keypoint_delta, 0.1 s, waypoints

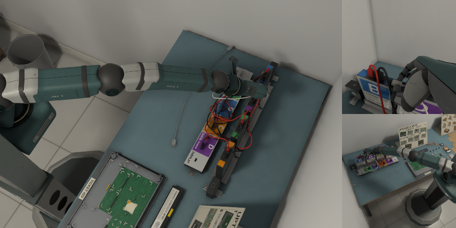R 239 1288 739, 29 81 51, 87 0 -49, 0, tips 18 35 106, 19 57 108, 7 44 64. Base. Camera 1431, -7 89 45, 100 7 0

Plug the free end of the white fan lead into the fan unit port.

R500501500500499501500499501t500505498i500495497m500501499 B500500500
